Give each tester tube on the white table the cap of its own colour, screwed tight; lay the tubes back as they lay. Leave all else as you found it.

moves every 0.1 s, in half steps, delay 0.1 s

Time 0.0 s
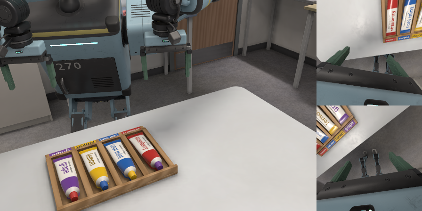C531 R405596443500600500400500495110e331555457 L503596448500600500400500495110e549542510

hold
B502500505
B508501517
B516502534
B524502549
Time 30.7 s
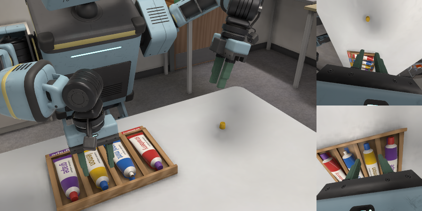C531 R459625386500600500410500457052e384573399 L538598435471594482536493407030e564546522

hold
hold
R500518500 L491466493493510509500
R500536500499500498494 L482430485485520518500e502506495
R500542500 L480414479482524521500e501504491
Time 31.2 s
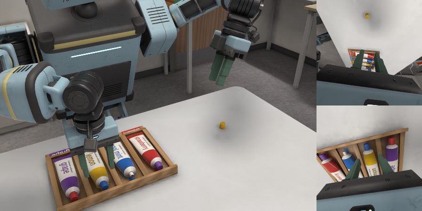C531 R459628386500600500410500457050e384574399 L537593434467592480532491406030e564546522

R500534500 L481422481483522519500e497500486
R500520500 L486450490e497498491
R500508500 L495482498497504503500e499500496
hold
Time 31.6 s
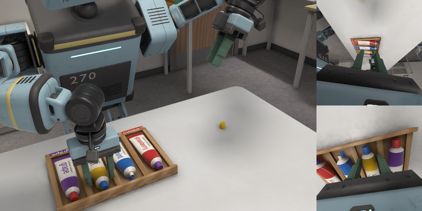C531 R459634386500600500410500457046e383577399 L533580431455586476522485404030e564546520

R500500500500500500484
hold
hold
hold
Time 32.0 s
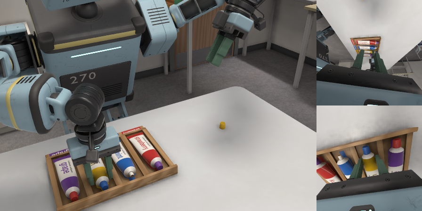C531 R459634386501600500410500457036e383577399 L533580431455586476522485404030e564546520

hold
R500500500500500500493
R500500500500500500504
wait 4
R500480500 L494476494496508506500
R503458501498498501500 L488454489487520511500
R519440506490492497500 L491462493470546498500
R536438513480486492500e515458507 L497486499454572482500
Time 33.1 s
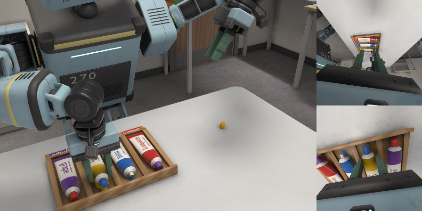C531 R459630386501600499410500457036e383575399 L532575430450583476516481403030e563546519

R546440518475482490500 L501498502445584475500
R550446521473478490500 L501502502444588473500
R552454522473478488500 L500502500444588473500
R553456524473478488500 L500500500445588475500
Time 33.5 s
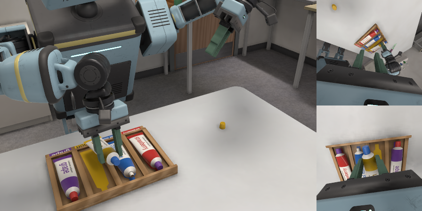C531 R468618389508598483416497446036e387567400 L532573430449582475458451424030e565550517

R554458526473478488500 L500500500444588473500e509528488
R554458528473478488500 L500500500442588474500
R557462529473478488500 L500500500444588473500
R555464531473478488500 L500498500444588473500
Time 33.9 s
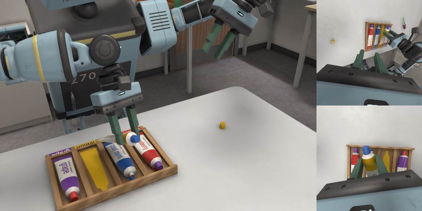C531 R480609394521591465425492434036e392562403 L532573430448582475417445490030e567555515

R554468534473478488500 L500500500444588473500
R553470537473478488500e529476515 L500500500443588476500
R554474538471478489500e531478517 L500502500445588475500
R553476537470478487500e531482517 L501502502444588473500
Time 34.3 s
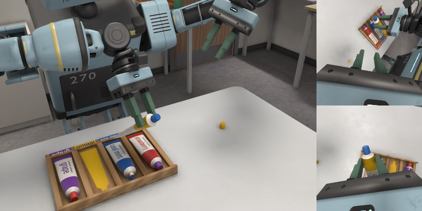C531 R492602401535580451436483425036e399558406 L532573430448582475427472562030e567558514

R551480537473478488500 L500500500442588474500
R550480540473478488500 L500498500442588474500
R548484540471478489500 L500500500444586473500
R548488540471478489500 L500500500444586473500e503522490
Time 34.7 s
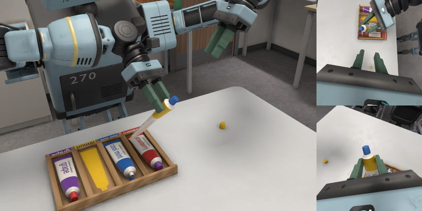C531 R503598409551564443446471421036e406555409 L532573430448582475480516597030e568561512

R548488540473478488500 L498500501444588473500
R546490541473478488500 L500500500442588474500
R538492537475480490500 L500500500442588474500
R530494532480484492500 L501500502444588473500
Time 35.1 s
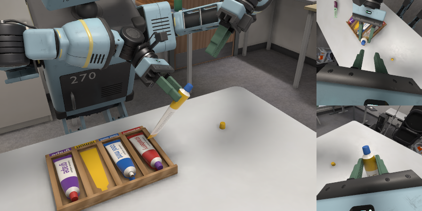C531 R514595418565547440457458420036e413554412 L532573430448582475545551573030e568565510

R519496519487492494500 L498500501444588473500e500518487
R509498507492496496500 L497504499447582476500
R503498501 L492512496467552484500
L485520495487520494500e501500504
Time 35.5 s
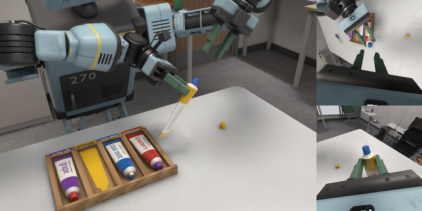C531 R518595422572537441461452422036e417555414 L532574430448582475583555508030e569569508

L480532490e502500506
L477536489
L480534490
L485524493
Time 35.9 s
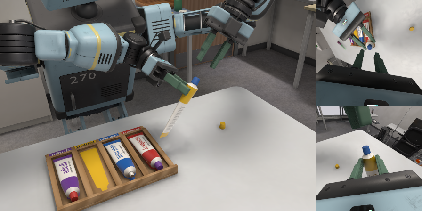C531 R518595422572537441461452422036e417555414 L528580428448582476585553497030e569570509

L490516495
L495508498
hold
hold
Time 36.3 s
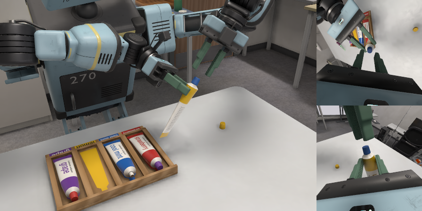C531 R518595422572537441461452422036e417555414 L525584427448582475585553498030e569571508

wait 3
L495510498
L488522496499498498497
L485526495
L485522495
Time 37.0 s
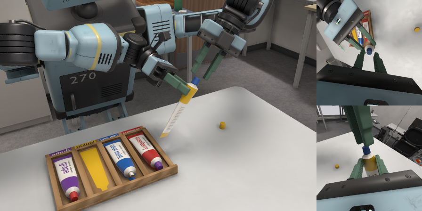C531 R518595422572537441461452422036e417555414 L524587426449582475585552498027e569572508

L487520494500500500497
L490516495
L495508498
hold
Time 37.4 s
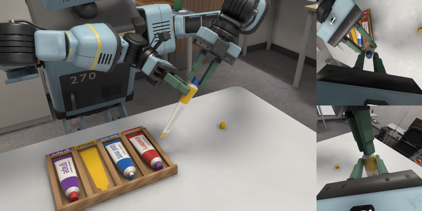C531 R518595422572537441461452422036e417555414 L521590425449582475585552498024e569573508

hold
L500500500500500500486
hold
hold
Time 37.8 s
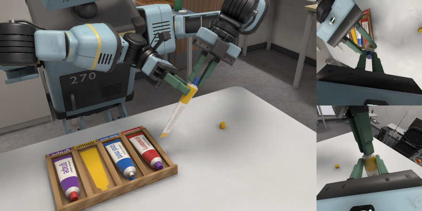C531 R518595422572537441461452422036e417555414 L521590425449582475585552498017e569573508

hold
L500500500500500500493
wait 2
L500500500525462512500e499480509
L500500500548424523500
L500498500558408526500
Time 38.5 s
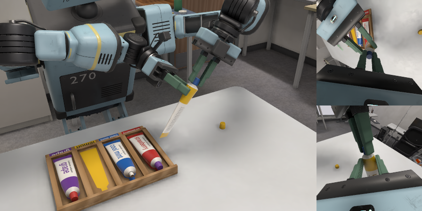C531 R518595422572537441461452422036e417555414 L521591425449582475583555510016e569572508

L500500500559408528500
L500500500559408528500
L500500500560408528500e497484503
L498498501560408528500
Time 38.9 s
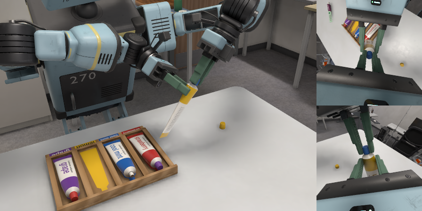C531 R518595422572537441461452422036e417555414 L521591425448582475540549578016e569566510

L498498501559408528500
L500498500558410526500e497484503
L500500500558410526500
L500500500558410526500e497486503
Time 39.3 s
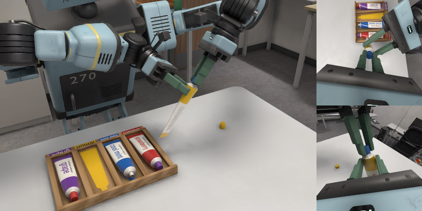C531 R518594422572537441461452422036e417555414 L521590425449582475471510595016e568562511

L500500500558408526500
L498500501559408528500
L497498499559408528500
L497498499559408528500e492478503
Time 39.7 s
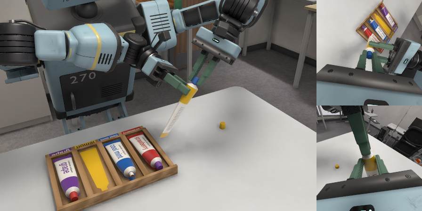C531 R518595422572537441461452422036e417555414 L522590425449582475421466551016e567558513

L499498498559406528500
L500500500559406528500
L500498500559408528500
L498498501559408528500
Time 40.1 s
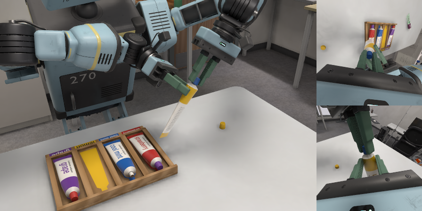C531 R518595422572537441460452422036e417555414 L522590425449582475422444473016e565553514

L497498499559406528500e491478503
L497500499559406528500
L497500499559408530500
L497498499559408528500
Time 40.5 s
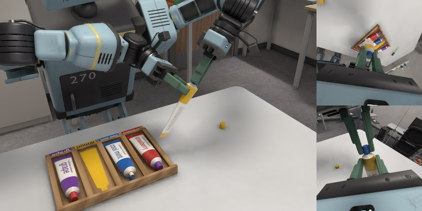C531 R518595422572537441460452422036e417555414 L522590425449583475475458413016e563548514

L497498499559408528500
L497498499557408529500
L497500499557410529500
L498500501541434522500e490486501
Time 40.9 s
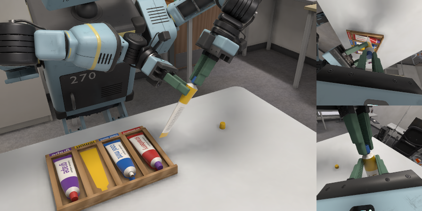C531 R518594422571537441460452422036e417555414 L522590425449582475544501410016e559541515

L497498499521466512510e504508501
L497500499490516495508e528544496
L498500501460562482500e544576493
L503502501445586475500
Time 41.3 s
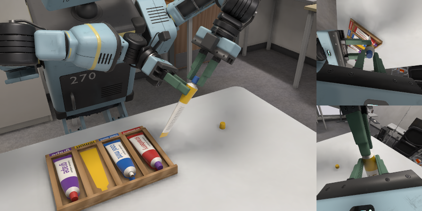C531 R518594422572537441461452422036e417555414 L521590425449583476564517425024e560542515

L504500501442592474500e520544495
L500496500442590474500
L500500500444590473500
L499502503444590473500
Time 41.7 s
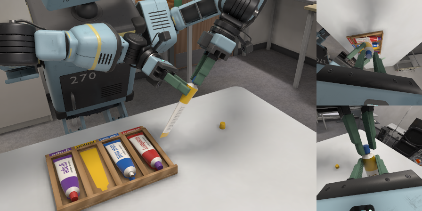C531 R518595422572537441461452422036e417555414 L522590425449582475504473404024e565553514

L500500500442590474500
L500500500442592474500e508528493
L500500500441590472500
L500500500442590474500
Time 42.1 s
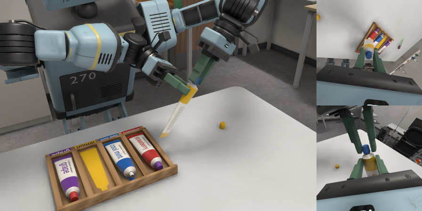C531 R518595422572537441461452422036e417555414 L522590425449582475440445442024e567558512

L501500502444590473500
L500500500444588473500
L498500501444588473500
L498500501444588473500
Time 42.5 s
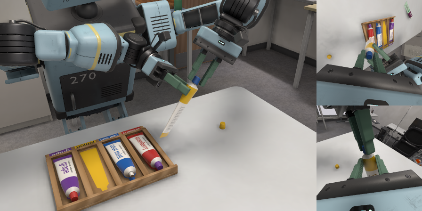C531 R518595422572537441461452422036e417555414 L522590425449582475414451515024e568562511

L500500500444590473500
L500500500444590473500
L500500500441590472500e504524492
L500500500441590472500
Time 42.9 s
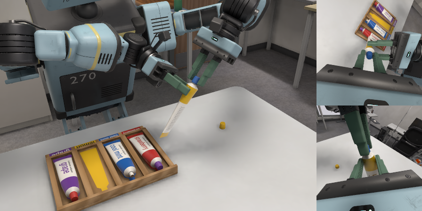C531 R518595422572537441461452422036e417555414 L522590425449582476441486579024e568565510

L501502502444590473500
L500500500457568481500
L500500500475538490485
L500498500508488504500
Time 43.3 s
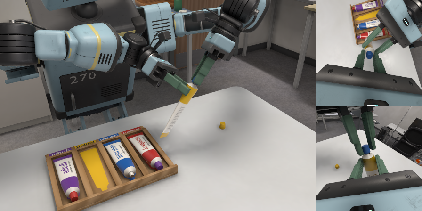C531 R518595422572537441461452422036e417555414 L522590425449582476498527596024e569569509

L500500500538442517500e499490503
L500498500553416524500
L500500500558410526500
L500498500559408528500e498482505
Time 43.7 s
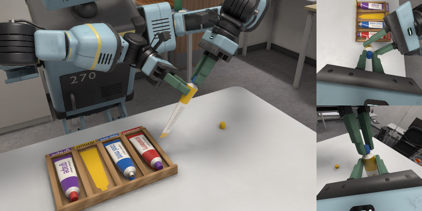C531 R518595422572537441460452422036e417555414 L522590425449582476467507594017e569568510

L500498500558408526500
L500498500556410527500
L497498499556410527500
L498498501559410528500e496482506
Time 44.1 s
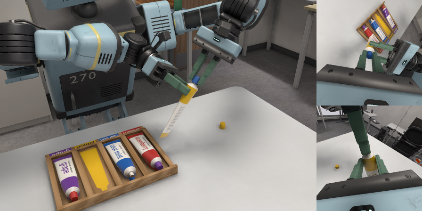C531 R518594422572537441460452422036e417555414 L522590425449582475419464547017e568563511

L499498498559410528500
L499498498557410529500
L499498498556408527500e496482506
L498498501556408527500
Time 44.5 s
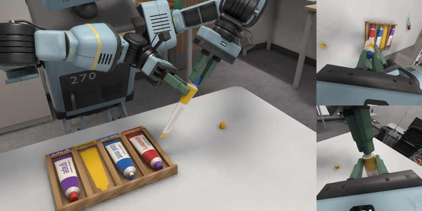C531 R518595422571537441460452422036e417555414 L522590425449582476423443470017e567558512

L500498500557410529500
L499498498557410529500
L499498498557410529500
L497498499556408527500
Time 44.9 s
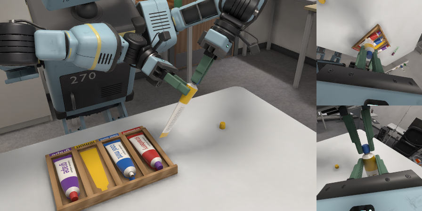C531 R518595422571537441461452422036e417555414 L522590425449582476475459412017e565554513

L497498499556408527500e491478505
L497498499556410527500
L499498498554410528500
L499498498541430522500
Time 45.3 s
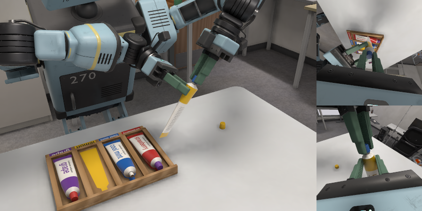C531 R518594422572537441460452422036e416555414 L522589425449583476543500410017e563548514

L497500499525458512500
L497500499510482505500
hold
hold
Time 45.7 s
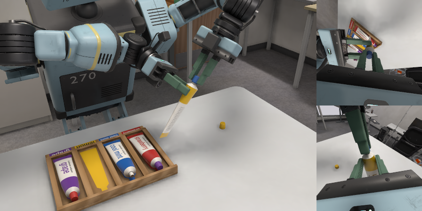C531 R518594422572537441460452422036e416555414 L522589425449583476570524433017e561545515

L499498498475538490510
L497498499452574479508
L500502500442590474500
L501502502441592472500
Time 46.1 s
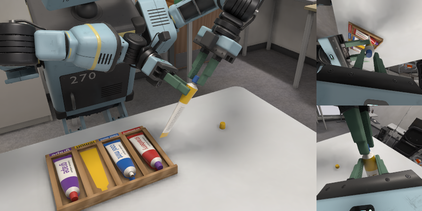C531 R518595422572537441461452422036e417555414 L522589425449582476552507415025e563547514

L501500502441592472500
L500500500442590474500e513532495
L500500500442590474500
L500502500442590474500
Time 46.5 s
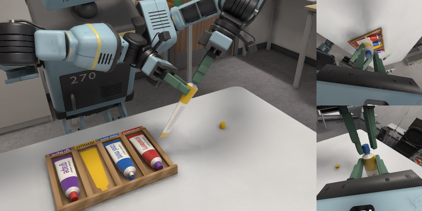C531 R518595422572537441461452422036e417555414 L522589425449582475485463408025e565553514

L501500502443592471500
L501500502443592471500
L500498500442590474500e507528491
L500500500442590474500
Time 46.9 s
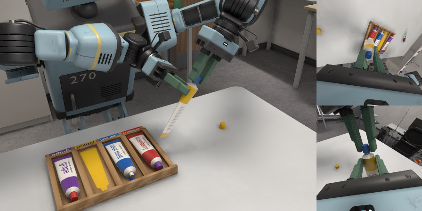C531 R518595422572537441461452422036e417555414 L522589425449582475427443461025e567558512

L500502500442590474500
L500500500441592472500
L500500500443592471500
L500500500443590471500e502522489
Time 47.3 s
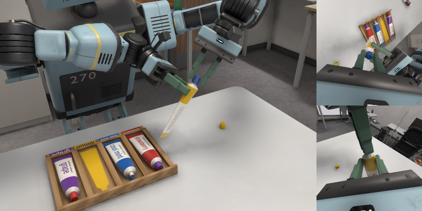C531 R518595422572537441461452422036e417555414 L522589425449582475417459538025e568563511

L498500501442590474500
L500500500442592474500
L501500502441592472500
L498500501442590474500
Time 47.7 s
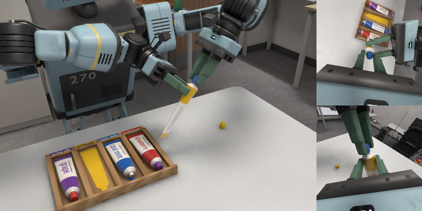C531 R518595422572537441461452422036e417555414 L522589425449582475459501591025e569567510

L500500500444590473500e501522491
L500500500443590471500
L500500500441592472500
L500500500442592474500
